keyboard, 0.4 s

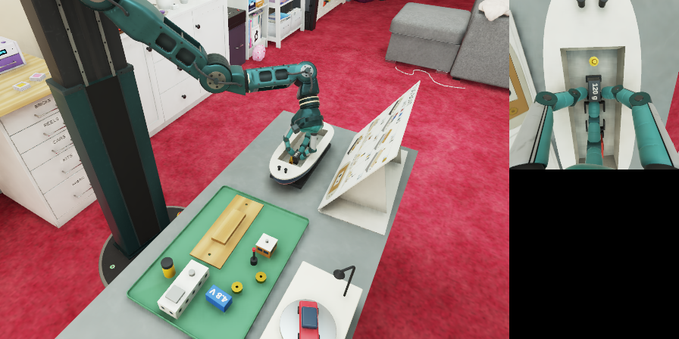R 150 668 853, -15 98 -10, -47 2 88, 20, tips 0 -21 151, 19 11 152, -11 6 151. Base. Camera 1516, 1 66 75, 100 -1 0

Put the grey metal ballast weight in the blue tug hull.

> r6 z15 thumb 0 1 1 index -1 -1 0 middle -6 3 0
